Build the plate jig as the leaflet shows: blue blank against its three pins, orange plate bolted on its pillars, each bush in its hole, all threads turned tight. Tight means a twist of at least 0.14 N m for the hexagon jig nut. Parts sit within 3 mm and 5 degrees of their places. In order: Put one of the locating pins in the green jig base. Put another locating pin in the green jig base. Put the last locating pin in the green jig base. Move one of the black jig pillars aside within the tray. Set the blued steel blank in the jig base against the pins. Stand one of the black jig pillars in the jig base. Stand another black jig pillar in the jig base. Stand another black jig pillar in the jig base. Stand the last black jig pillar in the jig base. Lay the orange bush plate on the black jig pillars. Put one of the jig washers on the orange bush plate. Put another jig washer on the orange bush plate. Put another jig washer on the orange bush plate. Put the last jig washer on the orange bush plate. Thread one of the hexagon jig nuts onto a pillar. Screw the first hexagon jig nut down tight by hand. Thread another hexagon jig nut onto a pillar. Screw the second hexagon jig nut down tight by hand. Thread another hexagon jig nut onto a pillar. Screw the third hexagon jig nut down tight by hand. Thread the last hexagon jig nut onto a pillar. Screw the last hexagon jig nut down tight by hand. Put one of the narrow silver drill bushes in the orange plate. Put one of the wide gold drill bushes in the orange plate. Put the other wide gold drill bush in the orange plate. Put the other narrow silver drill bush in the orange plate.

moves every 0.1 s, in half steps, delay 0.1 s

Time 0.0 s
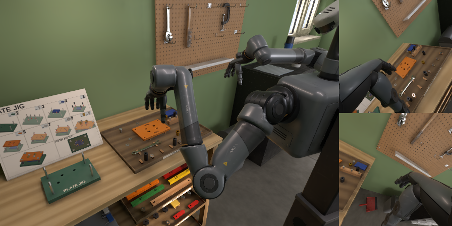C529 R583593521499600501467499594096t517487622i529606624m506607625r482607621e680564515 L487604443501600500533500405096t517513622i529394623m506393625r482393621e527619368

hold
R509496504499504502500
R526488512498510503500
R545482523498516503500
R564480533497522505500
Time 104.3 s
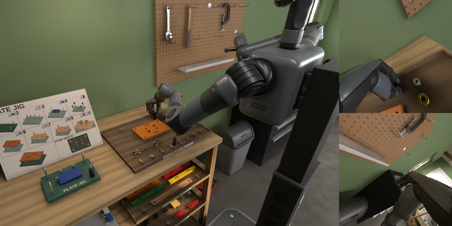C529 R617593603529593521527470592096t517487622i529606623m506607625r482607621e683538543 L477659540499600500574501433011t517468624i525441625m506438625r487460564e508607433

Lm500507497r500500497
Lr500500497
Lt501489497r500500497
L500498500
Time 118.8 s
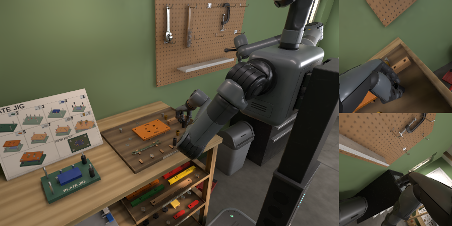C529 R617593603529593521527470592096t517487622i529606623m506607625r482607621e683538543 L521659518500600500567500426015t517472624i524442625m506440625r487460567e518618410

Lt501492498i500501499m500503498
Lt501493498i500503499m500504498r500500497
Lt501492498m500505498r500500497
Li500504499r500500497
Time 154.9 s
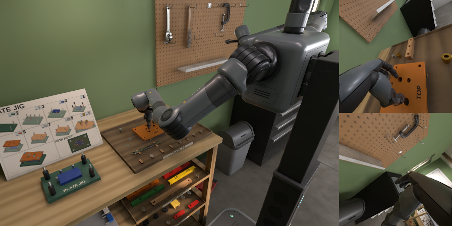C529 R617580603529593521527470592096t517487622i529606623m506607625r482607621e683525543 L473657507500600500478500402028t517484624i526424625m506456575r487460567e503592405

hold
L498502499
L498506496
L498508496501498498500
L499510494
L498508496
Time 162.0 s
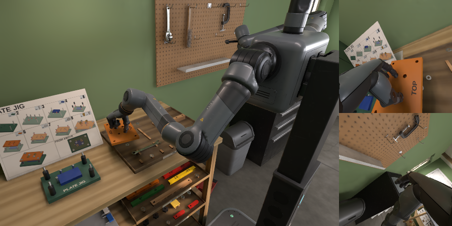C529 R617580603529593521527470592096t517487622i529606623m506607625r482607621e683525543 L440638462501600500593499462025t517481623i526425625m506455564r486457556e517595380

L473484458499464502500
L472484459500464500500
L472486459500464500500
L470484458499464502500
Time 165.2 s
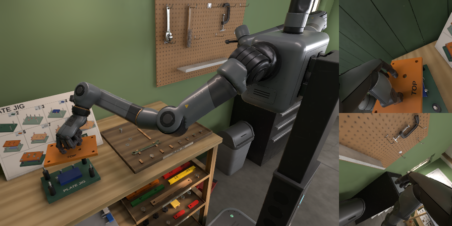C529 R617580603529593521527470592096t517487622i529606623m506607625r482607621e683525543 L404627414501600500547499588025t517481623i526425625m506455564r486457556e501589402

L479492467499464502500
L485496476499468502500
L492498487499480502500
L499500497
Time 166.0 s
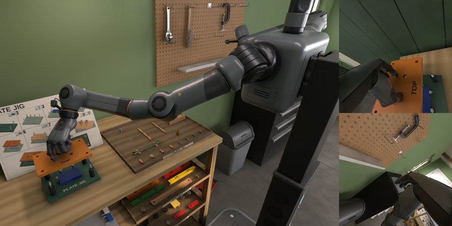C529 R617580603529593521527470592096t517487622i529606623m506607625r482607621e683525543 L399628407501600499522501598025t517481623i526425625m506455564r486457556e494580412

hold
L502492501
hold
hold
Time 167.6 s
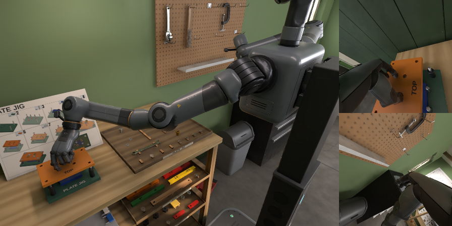C529 R617593603529593522527470592096t517487622i529606623m506607625r482607621e682536544 L399641407501600499522500598025t517481623i526425625m506455564r486457556e494590412

Lt506474493
R504500501
hold
hold
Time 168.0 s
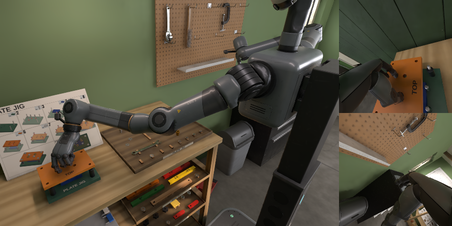C529 R617595603529593521527470592096t517487622i529606623m506607625r482607621e683540543 L399643407501600499522500598025t518481624i526425625m506455564r486457556e494595411

hold
Lt503474493
hold
R503500499
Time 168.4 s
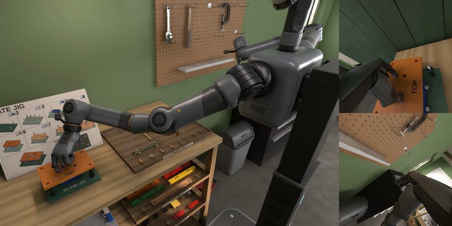C529 R617595603529593521527470592096t517487622i529606623m506607625r482607621e683540543 L399643407501600499522500598025t518481623i526425625m506455564r486457556e494595411

hold
hold
L499494504
L498494511
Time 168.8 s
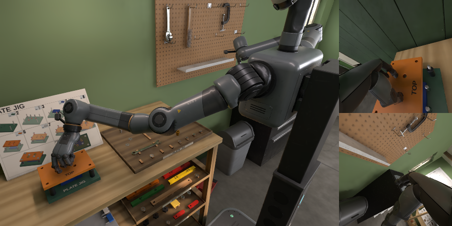C529 R617595603529593521527470592096t517487622i529606623m506607625r482607621e683540543 L399643407501600499522500598025t517481623i526425625m506455564r486457556e494595411

L496496514499500502500
L496498517
L495498518
L493498522499502502500
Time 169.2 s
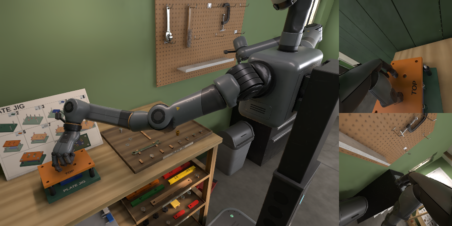C529 R617595603529593521527470592096t517487622i529606623m506607625r482607621e683540543 L398643410500600499522501598025t517481623i526425625m506455564r486457556e493593414

L496498517
L498496513
L498494506
L499494504
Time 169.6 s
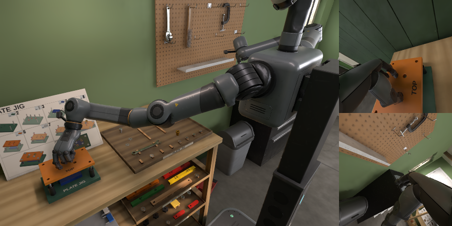C529 R617595603529593521527470592096t517487622i529606623m506607625r482607621e683540543 L397644414500600498523502597025t517481623i526425625m506455564r486457556e492591419

hold
L501494503499502502500
hold
hold
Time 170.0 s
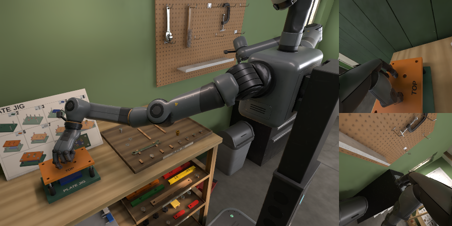C529 R617595603529593521527470592096t517487622i529606623m506607625r482607621e683540543 L396644414500600498524502597025t517481623i526425625m506455564r486457556e492591419

hold
hold
L503494499
hold
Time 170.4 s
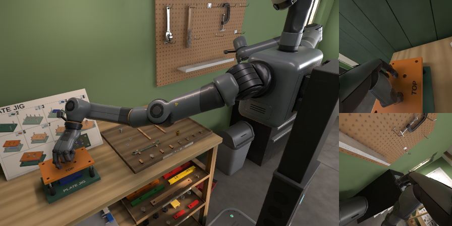C529 R617595603529593521527470592096t517487622i529606623m506607625r482607621e683540543 L396644414499600498524502597025t517481623i526425625m506455564r486457556e492591419

L503494499
hold
hold
L502496501
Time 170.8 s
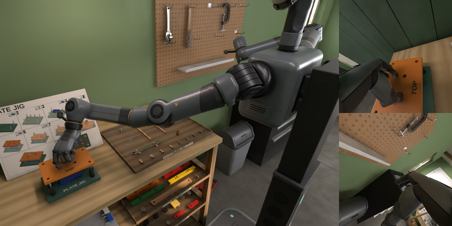C529 R617595603529593521527470592096t517487622i529606623m506607625r482607621e683540543 L397644414499600498524502597025t517481623i526425625m506455564r486457556e492591419

L503498499500498500500
L503500499
L500500500
L502500501
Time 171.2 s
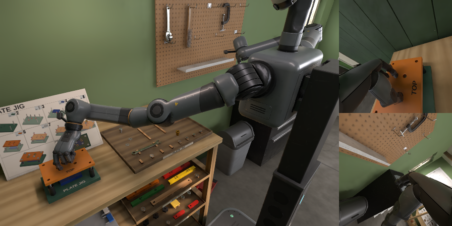C529 R617595603529593521527470592096t517487622i529606623m506607625r482607621e683540543 L397646414500600498523502597025t517481623i526425625m506455564r486457556e492591420

L502502501
L502504501
L502504501
L503504499
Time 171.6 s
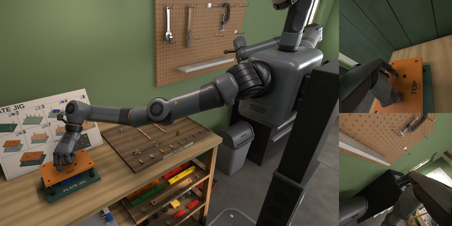C529 R617595603529593521527470592096t517487622i529606623m506607625r482607621e683540543 L396647414500600498523502597025t517481623i526425625m506455564r486457556e492590421

L503506499
L502506501
L502506501
L503506499
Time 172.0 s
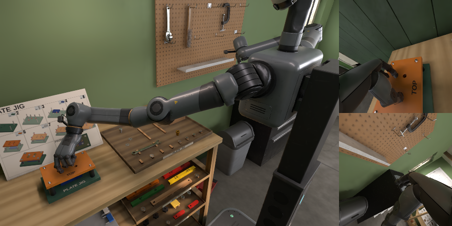C529 R617595603529593521527470592096t517487622i529606623m506607625r482607621e683540543 L396650414500600498523502597025t518481623i526425625m506455564r486457556e492590422

L503504499
L503502499
L503492499
hold
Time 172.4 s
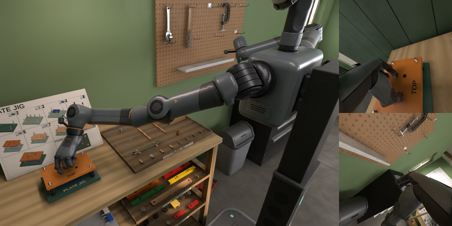C529 R617595603529593521527470592096t517487622i529606623m506607625r482607621e683540543 L397651414499600498523502597025t518481623i526425625m506455564r486457556e491589423

hold
hold
hold
hold
L503498499t502482496i498519495
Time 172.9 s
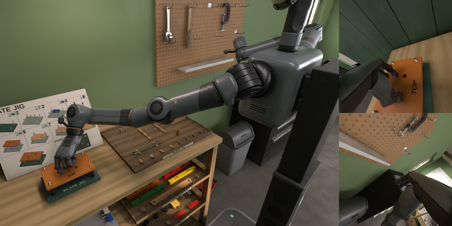C529 R617595603529593521527470592096t517487622i529606623m506607625r482607621e683540543 L397651414500600498523502597025t518481623i526425625m506455564r486457556e492590423

L503498499500500500500t501495499i500505499
Lt500501500i500499500
Lt500501500i500499500
Lt500502500i500499500
Lt500503500i500498500
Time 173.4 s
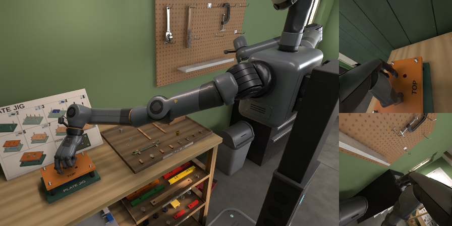C529 R617595603529593521527470592096t517487622i529606623m506607625r482607621e683540543 L397651414500600498523502597027t518483623i526423625m506455564r486457556e491589423

L502498501
hold
Lt500504500i500497500
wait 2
L503484499t499505500i500496500
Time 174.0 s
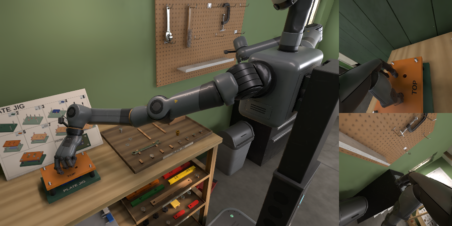C529 R617595603529593521527470592096t517487622i529606623m506607625r482607621e683540543 L397651414500600498523502597027t518483623i526423625m506455564r486457556e491589423

L503470499t499506500
L501456498
L503454499t500501500i500501500m500501504r500501503
L500464500t500498500i500503500m500501507r500501505
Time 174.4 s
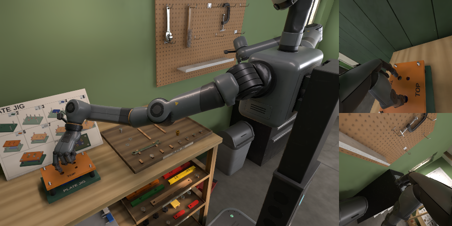C529 R617595603529593521527470592096t517487622i529606623m506607625r482607621e683540543 L397645414500600498523502597034t517488623i527419625m506455564r486457557e492591420

L498480499t500497500m500501507r500501505
L498492499i500502500m500500506r500501506
L500496500m500500504r500501505
Lr500501504
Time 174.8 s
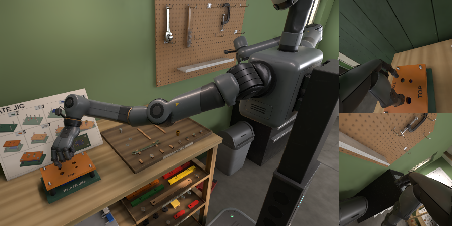C529 R617595603529593521527470592096t517487622i529606623m506607625r482607621e683540543 L397641414500600498523502597030t517485623i526422625m506456573r487459564e491590419

hold
Lm500500501
hold
L499502502
L497504501
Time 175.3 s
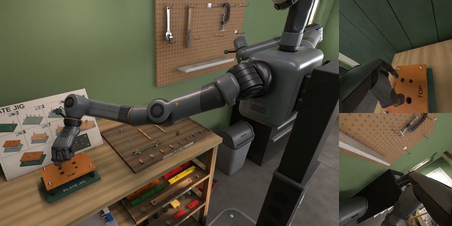C529 R617595603529593521527470592096t517487622i529606623m506607625r482607621e683540543 L397640414500600498523502597029t517485623i526423625m506456575r487460567e491590419

hold
hold
hold
hold
Lt499503501i500496501
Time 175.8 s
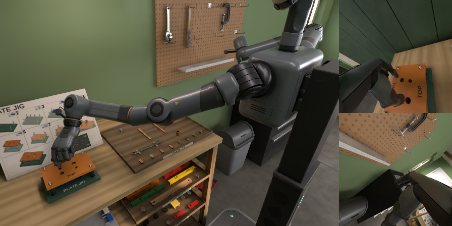C529 R617595603529593521527470592096t517487622i529606623m506607625r482607621e683540543 L396641414500600498523502597029t517485623i526423625m506456575r487460567e491590419

Lt499511502i501487502
Lt500519501i502482501
Lt500521498i502478497
Lt501516497
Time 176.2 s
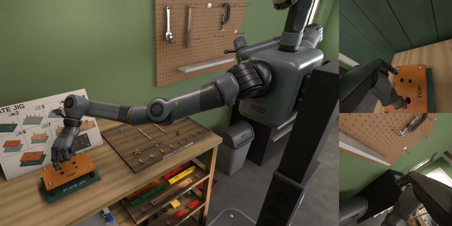C529 R617595603529593521527470592096t517487622i529606623m506607625r482607621e683540543 L396641414500600498523502597053t517500625i528406627m506456575r487460567e491590419

Li501492498
hold
hold
L506498509t499498500i499507501
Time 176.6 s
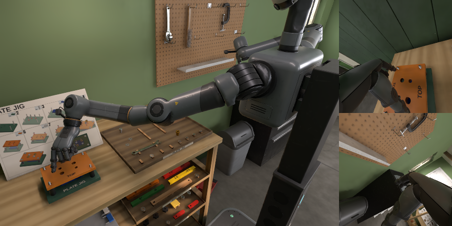C529 R617595603529593521527470592096t517487622i529606623m506607625r482607621e683540543 L396641414500600498523502597070t517512622i529394624m506456575r487460567e491590419

L516496520t500493501i499512501
L525498531t500488501i499511500
L532500538500502500500t500487499i499511495
L538502547500516500500t500487493i499513488
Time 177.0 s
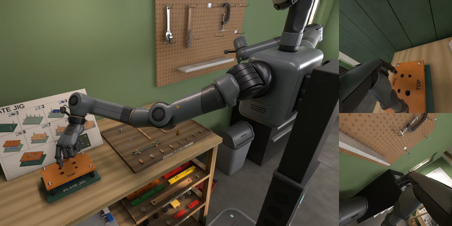C529 R617595603529593521527470592096t517487622i529606623m506607625r482607621e683540543 L400640419499600498523502597054t517502623i528408624m506456575r487460567e493593418

L542502552498530499500t500486486i499513486
L545504554499536497500t500489487i499511490
L545504554501536498500t500490491i499510495
L545504554501536498500t500490497i499509499
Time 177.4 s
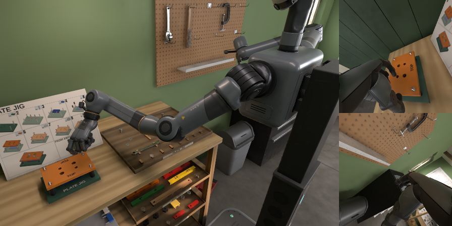C529 R617595603529593521527470592096t517487622i529606623m506607625r482607621e683540543 L410641431499600497544503590028t517485610i527425610m506456575r487460567e500604413

L544504556501536498500t500494499e528528473
L543504558501538498500i500505500
L544504556501538498500
L544504556501536498500t500498500
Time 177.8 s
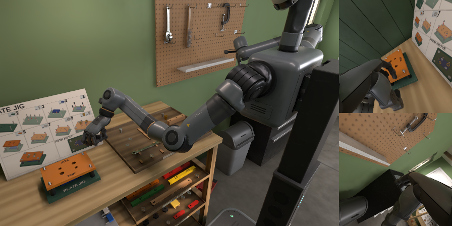C529 R617595603529593521527470592096t517487622i529606623m506607625r482607621e683540543 L419642443499600498567502575016t517478608i526434609m506456575r487460567e506610407

L543504558501536498500t500497500
L542504557501536498500t500496500
L543506555501538498500t500499499i500502499
L544506556502538501500t500498499i500504499m500500498r500500498e516508484
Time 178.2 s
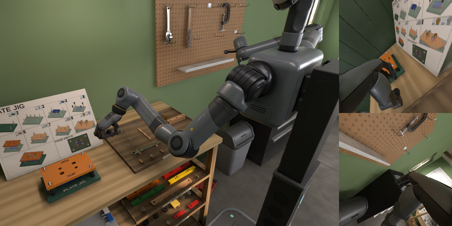C529 R617595603529593521527470592096t517487622i529606623m506607625r482607621e683540543 L429643455500600498584501554012t518474608i526435609m506456575r487460567e511614404

L544510556500536500500t500499500i500499500m500500501r500499500e513506484
L543516555501536498500m500500501r500500501
L539524553501538498500m500500501r500500501
L535536545501538498500
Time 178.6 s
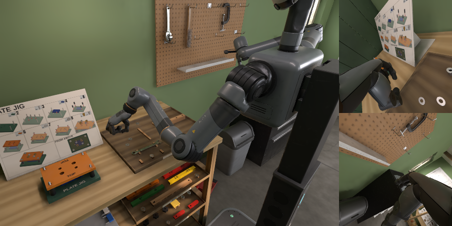C529 R617595603529593521527470592096t517487622i529606623m506607625r482607621e683540543 L439646467500600499596501529011t518473608i526435609m506456575r487460567e514616402

L529548536501538498500
L517554521503536499500
L506550509503536499500
L502544501502538501500
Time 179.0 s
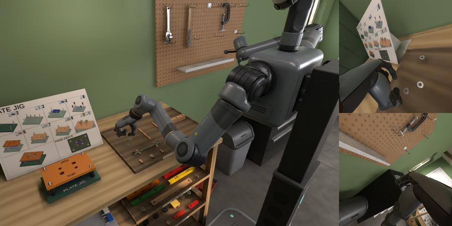C529 R617595603529593521527470592096t517487622i529606623m506607625r482607621e683540543 L444656474500600499600500501011t518473608i526434609m506456575r487460567e517618398

L498536499502538501500
L498526499501536498500e493484467
L498518499501534498500
L498512499502522501500
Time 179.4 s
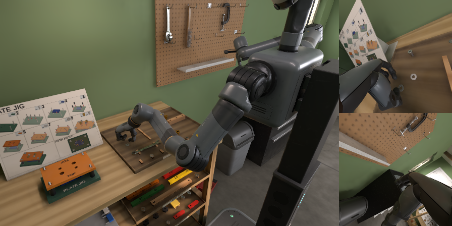C529 R617595603529593521527470592096t517487622i529606623m506607625r482607621e683540543 L444663474500600499596500474011t518473608i526434609m506456575r487460567e517616391

L500510500
L500506500500500500500
L500502500
hold
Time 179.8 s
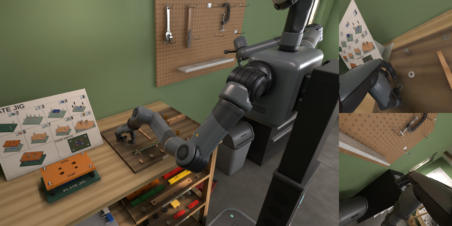C529 R617595603529593521527470592096t517487622i529606623m506607625r482607621e683540543 L444665474500600500595500467011t518473608i526434609m506456575r487460567e517615389

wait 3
L500500500
hold
hold
L500502500
L500506500
L500510500
L500512500
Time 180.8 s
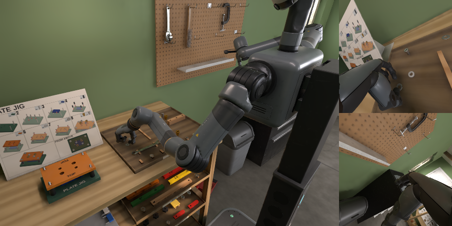C529 R617595603529593521527470592096t517487622i529606623m506607625r482607621e683540543 L444666474500600500595500468011t518473608i526434609m506456575r487460567e517615389

L501512498
L501512498
L502510501
L502506501
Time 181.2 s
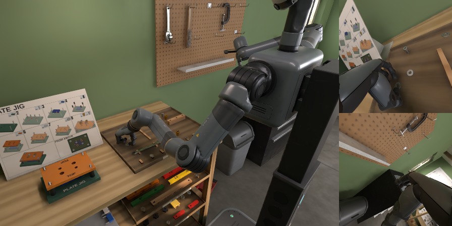C529 R617595603529593521527470592096t517487622i529606623m506607625r482607621e683540543 L444668473500600500595500468011t518473608i526434609m506456575r487460567e518615390

L500506500
L500508500
L500506500
L500500500
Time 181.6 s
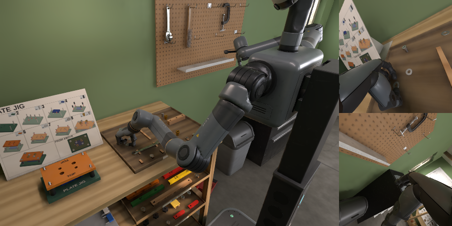C529 R617595603529593521527470592096t517487622i529606623m506607625r482607621e683540543 L444669474500600500595500468011t517473607i526434609m506456575r487460567e518616390

hold
hold
hold
hold
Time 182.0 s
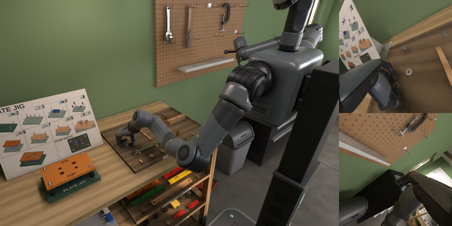C529 R617595603529593521527470592096t517487622i529606623m506607625r482607621e683540543 L444669474500600500595500468011t518473608i526434609m506456575r487460567e518616390

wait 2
L499502497t499500500
Lt500496500i500504500
Lt500495500
Li500505500
Li500504500
